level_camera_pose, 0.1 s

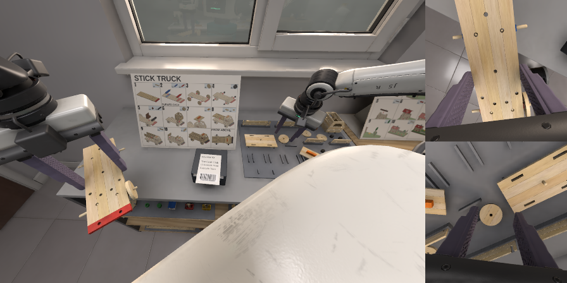R 306 430 418, 9 96 25, -77 -10 63, 56. L -247 284 155, 0 100 0, 84 0 54, 72. Base. Head -33 49. Camera 500, 0 75 66, 100 0 0
R576607354509596525423490563056 L438571289500600500584500554072 B500500500 E500500

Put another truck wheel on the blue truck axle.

R581611358514595529422493563056 L438571289500600500584500554062
